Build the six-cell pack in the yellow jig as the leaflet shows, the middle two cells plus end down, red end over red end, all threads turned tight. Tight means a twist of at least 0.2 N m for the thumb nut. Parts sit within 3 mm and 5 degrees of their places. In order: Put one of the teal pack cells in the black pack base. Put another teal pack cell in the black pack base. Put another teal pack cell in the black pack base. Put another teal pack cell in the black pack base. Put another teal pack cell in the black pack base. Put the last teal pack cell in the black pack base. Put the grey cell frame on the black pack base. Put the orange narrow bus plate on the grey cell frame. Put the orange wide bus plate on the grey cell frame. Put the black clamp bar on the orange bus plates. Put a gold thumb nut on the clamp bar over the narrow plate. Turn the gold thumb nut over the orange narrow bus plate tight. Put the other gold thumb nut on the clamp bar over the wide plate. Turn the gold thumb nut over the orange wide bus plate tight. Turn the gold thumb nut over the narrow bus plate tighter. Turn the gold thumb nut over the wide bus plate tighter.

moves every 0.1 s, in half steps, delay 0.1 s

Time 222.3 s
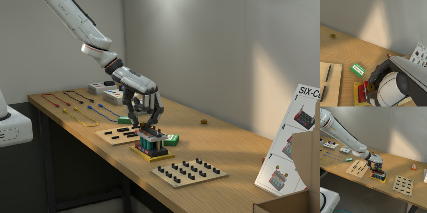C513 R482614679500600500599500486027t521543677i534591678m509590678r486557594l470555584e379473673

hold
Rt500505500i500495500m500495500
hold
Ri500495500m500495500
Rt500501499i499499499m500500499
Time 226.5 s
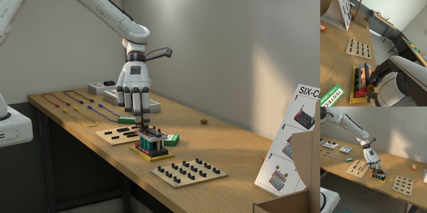C513 R483613680499600501504501400025t521543676i534590678m509590678r486559587l469556581e402485687

R496496497498396498500r500499504l500500502
R496496497498398498500r500501502l500500501
R496498497498402498500r500501502
R498498498500404498500l501500501
R498498498500414498500
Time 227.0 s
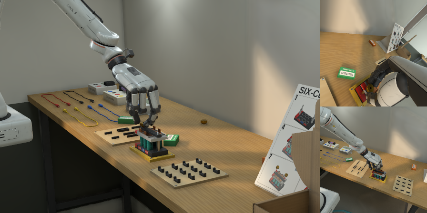C513 R483613679499600499584500446026t521543676i534590678m509590678r486557593l469556584e383475679

R498502498501436496500
R498504498502460498500
R498500500502482500500
R500494500502496498500
R498496500
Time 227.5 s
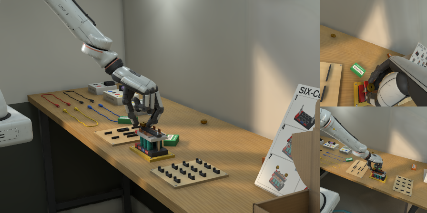C513 R483613679500600499599500486026t521543676i534590678m509590678r486557594l470556585e379473674

hold
hold
Rt501503501i500495500m500496500
Rt501504501i500494500m500495500
Rt500505500i500499500m500495500
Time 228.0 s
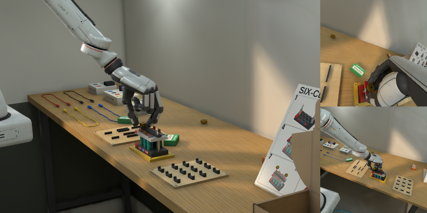C513 R483613679500600500599500486023t521544677i534589679m509588678r486557594l470556585e378473673

Rt500502499i499497499m500499499
R498500500500512500500t500506498i499494498m500498498r500500498l500500498
R498498500500548500500t501509497i499492498m500497498r500500496l501500496
R498498502500580500500t501510497m500496499r500500496
R499500504500596500500t502512497i498492498m499497499r500500496l501501496
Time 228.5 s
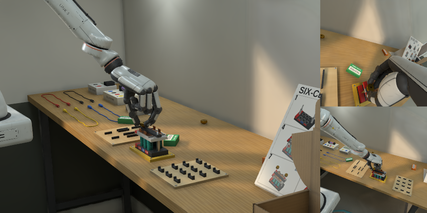C513 R483613679500600500596500471017t521547676i534587678m509584677r486557592l470556583e379473675

R499500504500598502500t503513496i498492497m499496498r500500496l501501496
R499500504500600502500r500500496
R499500504500600502500t503514496i498490497m500496499r500501496l500501497
R500498502502600502500r499501496l500500497
R502498502502600502500r499501496l500501497
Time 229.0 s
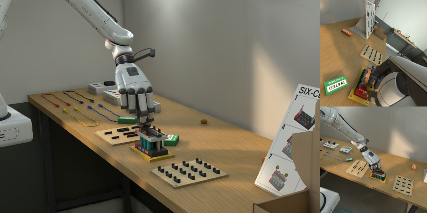C513 R482613680501600500526499403015t520548676i534587678m508582676r486558585l470557576e393479684

R502500502502602502500
R502500500502602502500r500502498l500501498
R502500498502600502500
R504500499504600503500r500502498l500501498
R502500498504600501500
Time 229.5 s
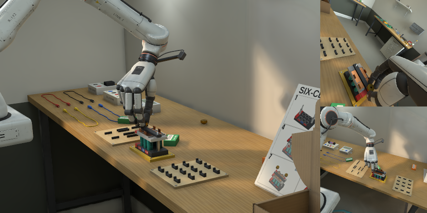C513 R483613680501600499437500423015t520548676i534586678m508582677r486559581l469559573e412493688

R503500496502600500500
R503500496502602500500
R503498496504590499500t503510498i499493498m500498499
R501498494504554499500t501503500i500498500m500499500
R501498496502516498500t500499500i500501500m500501500
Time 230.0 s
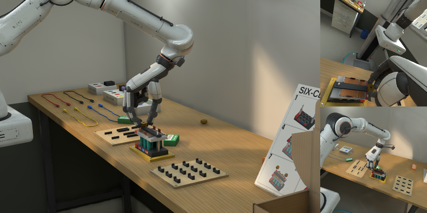C513 R483613680500600499400500499016t520547676i534586678m508582677r486560580l469559572e424503679

R498496498502486498500t500499500i500501500m500501500
R498494498500464500500t500498500i500502500m500502500
R498494500500434500500t500498500i500502500m500502500
R496496501498408500500t501497500i500503500m500503500
R494498501498398500500t501499499m500502499
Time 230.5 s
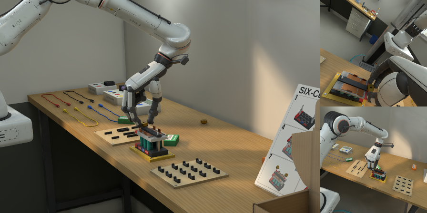C513 R484613680500600501403500474021t520545677i534589679m508585677r486560580l469559572e422502681

R496498501498394500500m500503500r500499502l500499501
R496498499498396500500t501500500r500500505l501498505
R496496499496396497500i499499499m500502501r500499505l500498504
R496496499496396497500m500502501r500498509l501498508
R496496499498396498500l500499505
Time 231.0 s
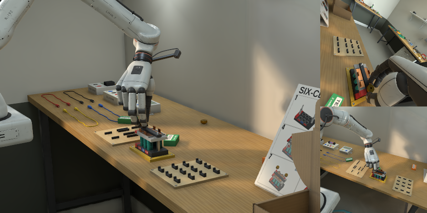C513 R483613680500600501477501403025t521543676i534590678m508589677r486559585l469557576e407489688

R496498497498396500500t500499500r500499507l500500504
R496498497498396498500r500500503l501500502
R496498497498398498500r500500502l501500502
R496496497498400498500l501500502
R498496498500404498500r500500501l500499502
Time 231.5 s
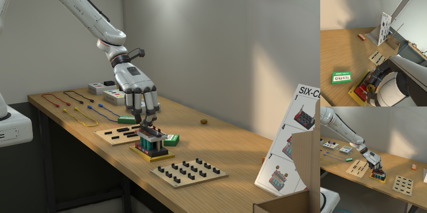C513 R483613679499600499567500426026t521542676i533590678m508590678r486557593l470556583e387477681

R498498498500406498500
R496500497501424496500
R496504497502450498500
R498502500502476498500
R500498500502492498500
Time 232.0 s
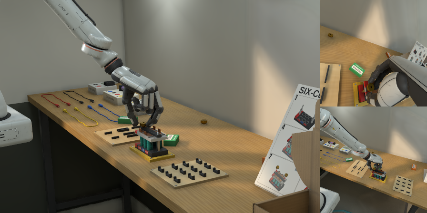C513 R482614679500600499599500484027t521542676i533590678m508590678r486557594l469555584e379473674

hold
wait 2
Rt500501500i500499500m500499500
Rt500504500i500496500m500496500
hold
Rt500504500i501500500m500495500
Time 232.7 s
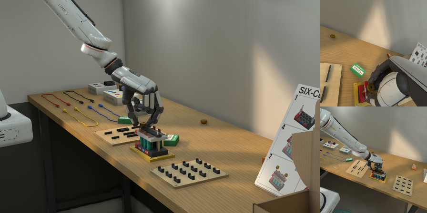C513 R483613679500600500599500485024t521544676i533589678m508589678r486557594l469555584e379473673

R498498500t500503500i500501500
Rt501502499i500497499m500500499
Rt501505499i499495499m500499499r500500496l501501497
Rt501506498i499495499m500498498l501501496
R500498500500502500500t500504499i499497499m500498499r500500496
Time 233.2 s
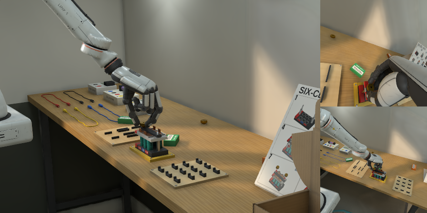C513 R482613679500600500599500485018t521547676i534588678m508585677r486557593l470555584e378473673

R500498500500532500500t500505499i499496499m500498500r499500496l501501496
R500498502500570500500t500507499i499495499m500497500r499500496
R497498504500592500500t501510497i499494498m500497499r500501496l501501497
R497500504500598500500t502511497r500501496l500501497
R500500502500600502500t503512496i499493498m500496498r500501496l500501497
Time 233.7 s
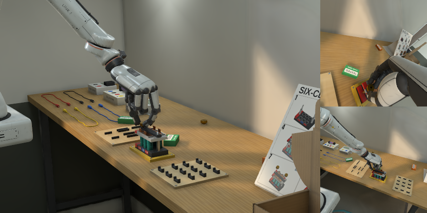C513 R482613679501600500584500445016t520547676i533587678m508584677r486557586l470557578e381474677

R500500502500602502500t503513496r500501496l500501497
R499500504500602502500l500501497
R500500502502600502500r499502498
R502500500502600502500r499502498
R502500500502600502500
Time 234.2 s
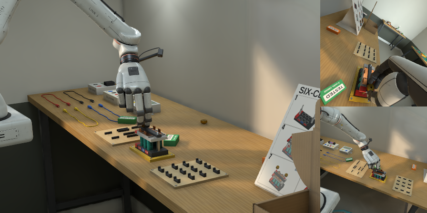C513 R482613680502600500505500400015t520548676i534587678m509583677r486559581l469559573e399483687

R502500500502600502500
R502500498502600502500
R502500498504602503500
R502500498504600501500
R501500496504600501500
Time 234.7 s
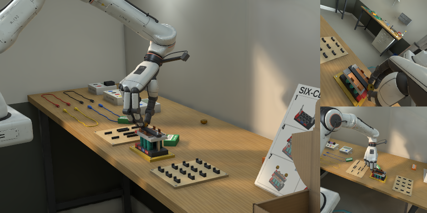C513 R483613680501600499422500437015t520548676i534587678m509583677r486560580l469559572e417498686

R501500496502600500500
R501498496502572500500
R499498496502532498500
hold
hold
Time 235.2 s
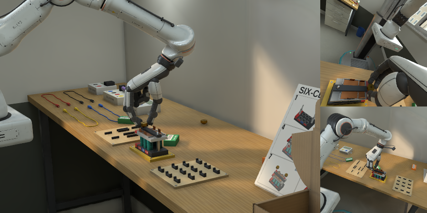C513 R484613680500600499400500502015t520548676i534587678m509583677r486560580l469559572e424504678

R498498498502498500500t504511497r500501499
R498498500502496500500t502505499i499497499m500498499
R498496500500486500500t500499500i500501500m500501500r500499500
R498494500500468500500i500501500r500499500
R496494499498436500500t500499500i500502500m500502500
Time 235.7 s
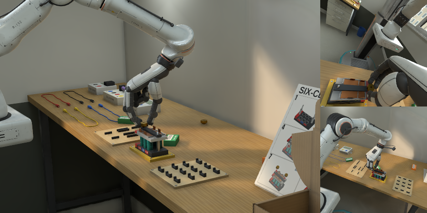C513 R484613680500600500400500497017t520547676i534588678m508584677r486560580l469559572e424503678

R496496501498410498500t500498500i500502500m500502500
R495498503498400500500m500502500
R496498501498396500500
R496498499496394499500m500502500r500500502l500499502
R494496499496396499500t501499500m500502500r500499502
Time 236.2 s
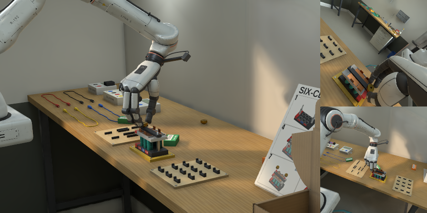C513 R483613680500600501432501427023t520545676i534590678m508587677r486560580l469559572e415495686

R494496501496396499500m500503501r500498508l501498507
R496496499498396498500r500499506l501499505
R496498499498396498500t500499501r500499504
R496498497498396498500r500500503l500500502
R496498497498398498500l500500502
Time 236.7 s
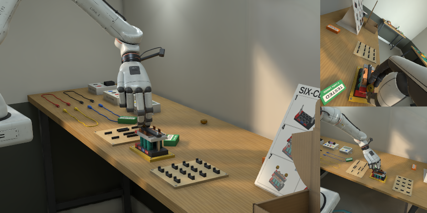C513 R483613680500600500524500403025t521543676i534590678m509590678r486558587l469557579e395481685

R498496498500400498500t501500500r500500503l500500502
R496496497500404498500r500500503l500500502
R496498497500406498500r500500503l501500502
R496502497500424498500r500500503l501500502
R498504498502448498500l501499502
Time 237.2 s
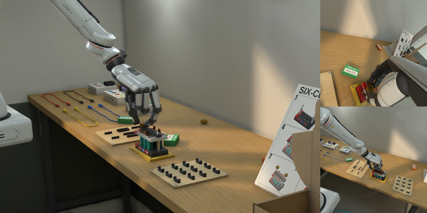C513 R483613679499600499592500461026t521543677i534590678m509590678r486558592l469557582e380474676

R498502500502472498500
hold
R500494500
hold
hold
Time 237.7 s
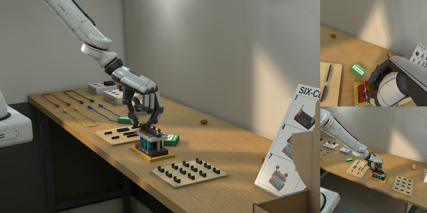C513 R482613679500600500599500486026t521543677i534591678m509590678r486557594l470556584e379473673

Rt500502500i500498500m500499500
Rt500506500i500494500m500495500
hold
Rt500501500i500498500m500499500
R498500500t500505498i499497498m500500499r500500499
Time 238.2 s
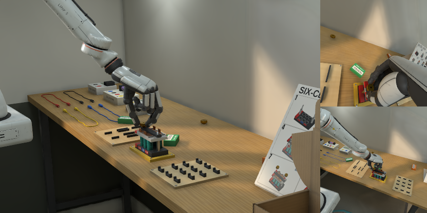C513 R483613679500600500599500485019t521546677i534588679m508586678r486557594l470556584e378473673

Rt501510496i499494497m500498498r500500496l500500497
Rt501515495i498492497m500495497l501500496
R498498500500528500500t501513496m500496498r500500496l501501496
R500498500500566500500t501509498m500498500r500500496l501501496
R500498502500590500500t502508498i499493498m500500501r500500496
R499500504500600500500t503511497m500499500r500501496l500501497
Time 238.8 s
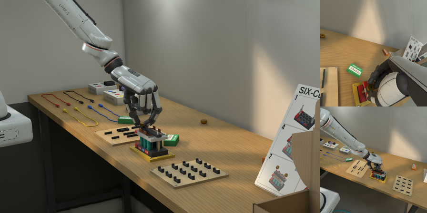C513 R482613679500600500596500471016t520549676i534588678m509584676r486557589l470557580e379474675

R499500504500600500500t503513496i499493498m500498499r499501496l500501497
R500500502500600502500r499501496l500501497
R500500502500600502500t503514496i498492498r500501496l500501497
R502500502502600502500m500498499r500501497l500501497
R502500502502600502500t504513496r500502498
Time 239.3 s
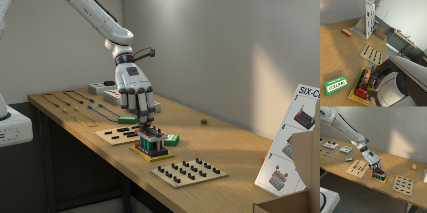C513 R482613680502600500525500403016t520548676i534587678m509584676r486558582l469558574e394480685

R502500500501600504500
R502500498502600502500m500497499r499502499
R502500498502600502500
R502500498504600501500
R503500496504602501500
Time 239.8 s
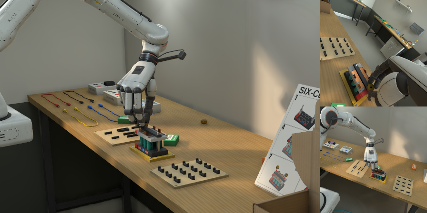C513 R483613681501600499437500422016t521549676i534588678m509583676r486561580l469559572e414494688

R501500496504602501500
R501500496504598501500t503512497
R501498496502574500500t501506499i499496499m500499500
R499500496502534500500t500501500i500501500m500501500
R498498498502500498500t500499500m500501500
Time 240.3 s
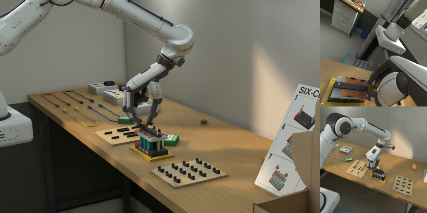C513 R484613680500600499400500498016t520548676i533588678m509583676r485561580l469559572e424504678

R498494498502476498500i500502500m500502500
R496494499500448498500t501498500i500502500m500502500
R496496501500420500500m500502500
R496498501498402500500
R496498501498396500500t500499500m500502501r500499502l501498503
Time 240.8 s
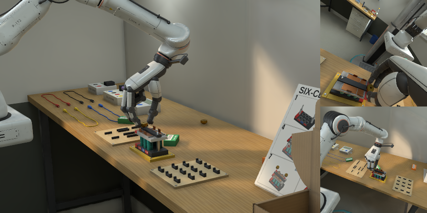C513 R483613680500600501406501465022t521545676i534591678m509586676r485561580l469559572e421501682

R496496501496394499500t500499500m500502501r501499502l500498505
R496496499496394499500t500498500m500503501r501497508
R496498499498396500500r501498506l500498507
R496498499498396500500r499499504l501500505
R496496497498396498500r499500503l501501504
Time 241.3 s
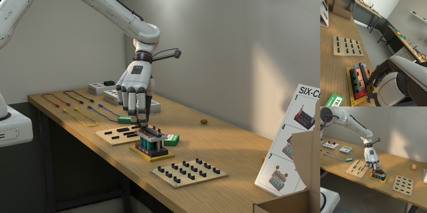C513 R483613680499600501477501403026t521543676i534591678m509590677r487558587l469556578e405488688

R496496497498396498500l501500502
R496496497498396498500r500500503l500500502
R498498498499400496500r500500503l500499502
R498498498501402496500r500500503
R496498497500404498500r500500503l501499501
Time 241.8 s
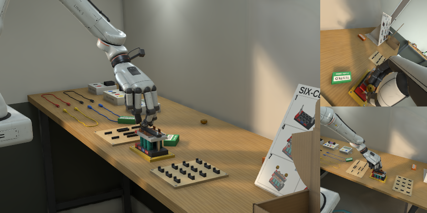C513 R483613679499600500567500426026t521543676i534591678m509590678r486558591l469556583e386476680

R496498497500414498500
R496502497500440498500
R498502498500464498500
R500500500502484498500
R500496500502496498500
